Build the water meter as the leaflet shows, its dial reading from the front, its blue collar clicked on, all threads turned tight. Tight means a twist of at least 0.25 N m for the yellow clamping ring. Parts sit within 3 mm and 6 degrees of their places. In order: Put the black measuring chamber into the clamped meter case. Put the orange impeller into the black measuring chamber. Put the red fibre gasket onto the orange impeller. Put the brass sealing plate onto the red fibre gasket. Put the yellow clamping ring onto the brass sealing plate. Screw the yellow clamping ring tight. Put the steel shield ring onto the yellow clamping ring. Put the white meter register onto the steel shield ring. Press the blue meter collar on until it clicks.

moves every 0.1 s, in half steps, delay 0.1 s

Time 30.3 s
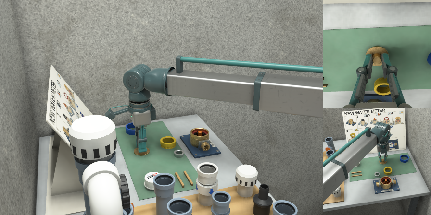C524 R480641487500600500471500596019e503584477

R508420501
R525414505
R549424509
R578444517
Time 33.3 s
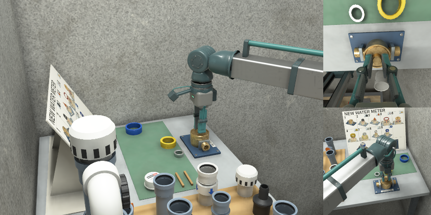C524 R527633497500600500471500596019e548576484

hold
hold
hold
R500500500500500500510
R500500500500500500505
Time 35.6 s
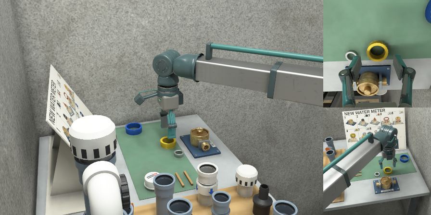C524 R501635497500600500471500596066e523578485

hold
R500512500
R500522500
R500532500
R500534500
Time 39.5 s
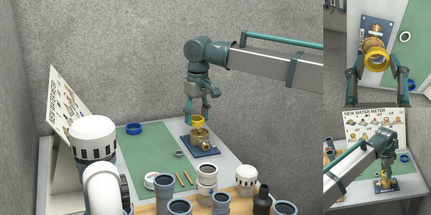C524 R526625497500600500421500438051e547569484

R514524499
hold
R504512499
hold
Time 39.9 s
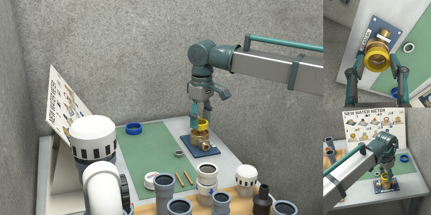C524 R528628497500600500430500429051e549572484

hold
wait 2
R498504501
R498508501
R498512501
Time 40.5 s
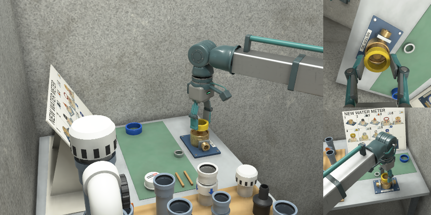C524 R528628497500600500430500429051e549572484

R498514501
R500514500
R500514500
R500514500
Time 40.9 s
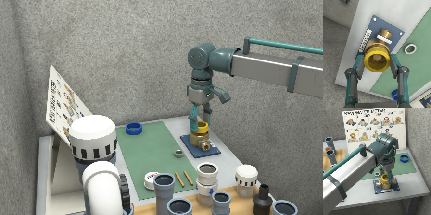C524 R528630497500600500430500429051e549574484

R500514500
hold
R500506500
hold
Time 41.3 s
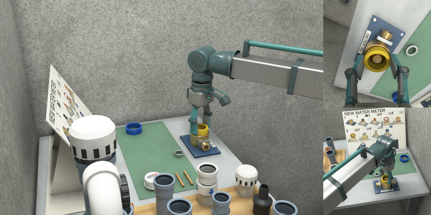C524 R528632497500600500430500429051e549576484

hold
R500502500500542500500
R500502500500586500500
R500502500500622500500
R500502500500636500500
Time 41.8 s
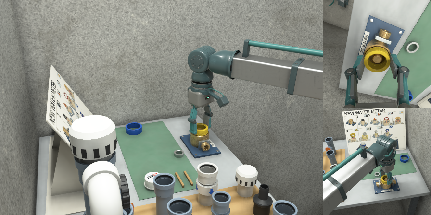C524 R528632497500600500414500449051e549576484

R500502500500640500500
R500502500500642500500
R500502500500642500500
R500502500500642500500
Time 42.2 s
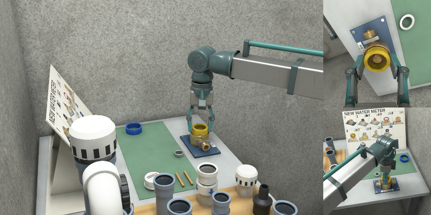C524 R527632497500600500403500523051e549576484

R500502500500642500500
R500502500500642500500
R500502500500642500500
R500502500500642500500
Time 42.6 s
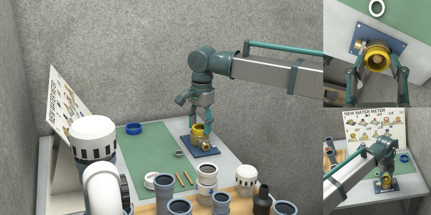C524 R527632497500600500447500585051e549576484

R500502500500642500500
R500502500500642500500
R500502500500642500500
R500502500500642500500
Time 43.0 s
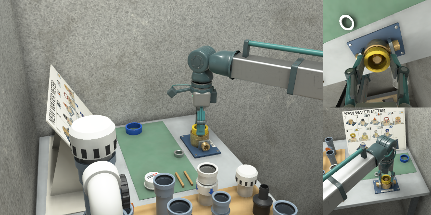C524 R527632497500600500523500597051e549576484

R500502500500642500500
R502502499500642500500
R502502499500642500500
R502502499500642500500
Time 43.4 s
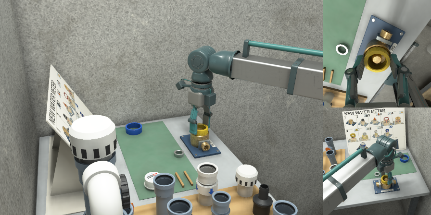C524 R527632497500600500585500553051e549576484

R500502500500642500500
R500502500500642500500
R500502500500642500500
R500502500500642500500
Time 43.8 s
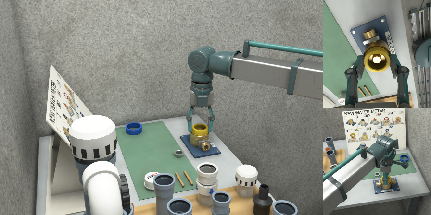C524 R528632497500600500598500478051e549576484

R500502500500642500500
R499502498500642500500
R499502498500642500500
R499504498500642500500
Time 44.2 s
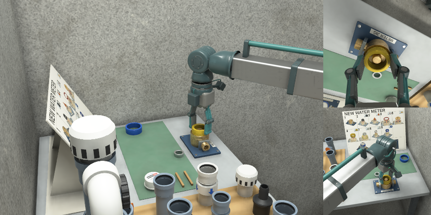C524 R528632497500600500554500416051e549576484

R500504500500642500500
R500502500500634500500
R500502500500598500500
R500502500500556500500
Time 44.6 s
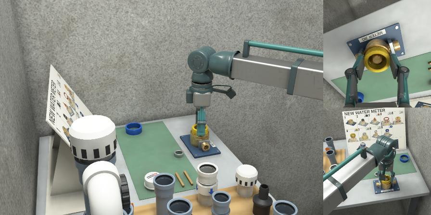C524 R528632497500600500481500402051e549576484

R500502500500524500500
hold
hold
hold
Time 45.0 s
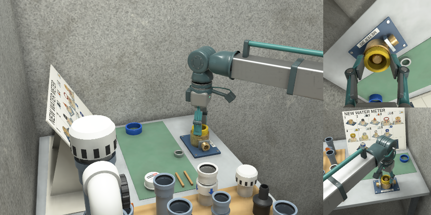C524 R528632497500600500465500406051e549576484

hold
R500502500500500500510
R500502500500500500509
hold
hold
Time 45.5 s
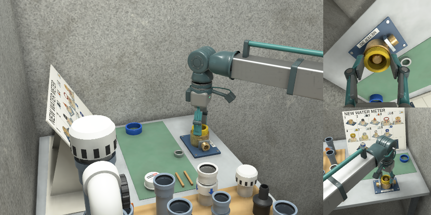C524 R528633497500600500464500407060e549576484

R500500500500476500500
R500500500500434500500
R500500500500394500500
R500500500500372500500
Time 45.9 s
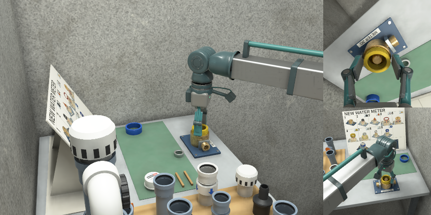C524 R528633497500600500482500402060e549576484

R500500500500362500500
R500500500500360500500
R500500500500358500500
R500500500500358500500
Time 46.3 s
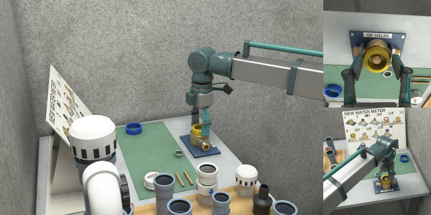C524 R528633497500600500546500411060e549576484

R500500500500358500500
R500500500500358500500
R500500500500358500500
R498500501500358500500
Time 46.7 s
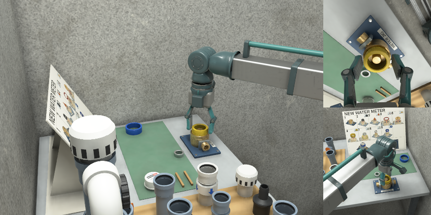C524 R528633497500600500598500479060e549576484

R498500501500358500500
R500500500500358500500
R500500500500358500500
R500500500500358500500
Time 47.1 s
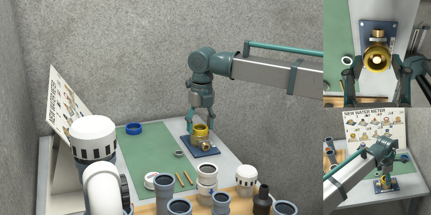C524 R527633497500600500584500554060e549576484

R500500500500358500500
R500500500500358500500
R500500500500358500500
R500500500500358500500
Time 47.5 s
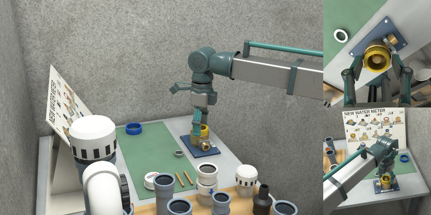C524 R528633497500600500521500598060e549576484

R500500500500358500500
R500500500500358500500
R500500500500358500500
R500500500500358500500
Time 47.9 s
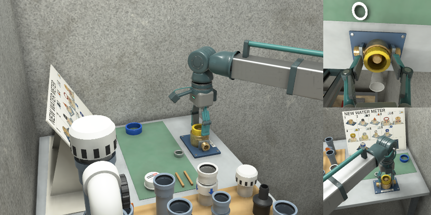C524 R528633497500600500455500589060e549576484

R500500500500358500500
R500500500500358500500
R500500500500358500500
R500500500500358500500
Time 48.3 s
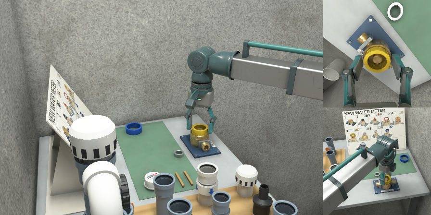C524 R528633497500600499402500521060e548576484

R500500500500358500500
R500500500500358500500
R500500500498380501500
R500500500498422501500
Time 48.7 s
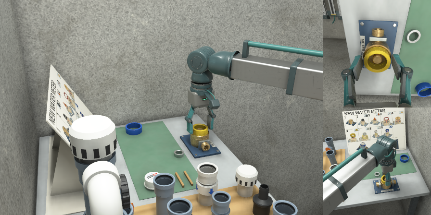C524 R528633497501600500416501447060e548576484

hold
hold
hold
hold
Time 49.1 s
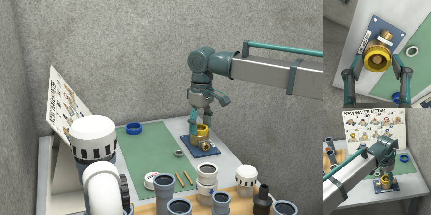C524 R528633497500600499431500428060e548576484

R500500500500500500486
hold
hold
hold
hold
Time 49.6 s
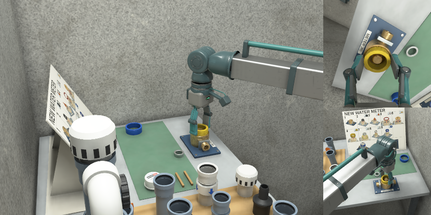C524 R527633497500600499431500427051e548576484

hold
hold
hold
R500500500502544499500
R500500500502588499500
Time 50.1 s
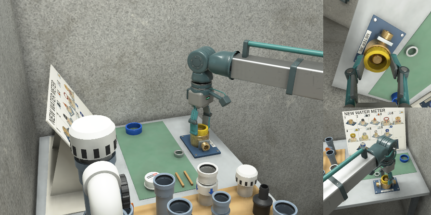C524 R527633497500600499428500430051e548576484

R500502500502622499500
R500502500502636499500
R500502500502640499500
R500502500502642499500
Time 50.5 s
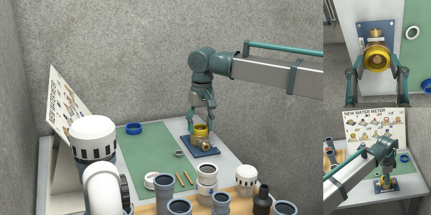C524 R527633497500600499400500493051e549576484

R500502500500642500500
R500502500500642500500
R500502500499642498500
R500502500499642498500
